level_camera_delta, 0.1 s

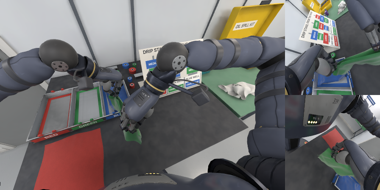R -7 319 140, -1 100 1, -80 0 -60, 1, tips 17 62 118, 21 74 125, 4 81 125, -13 76 122, -27 78 109. L -108 319 278, 0 100 0, -80 0 -60, 0, tips 15 -33 123, 21 -41 122, 4 -44 124, -13 -47 122, -28 -49 109. Base. Head -8 50. Camera 506, 0 77 64, 100 0 0

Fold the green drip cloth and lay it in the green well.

R499500500500499500499t500503498i500491498m500500500r501501499l500501500 L500500500t502486495i499505498m501503498r500500500l500500500 B514501559
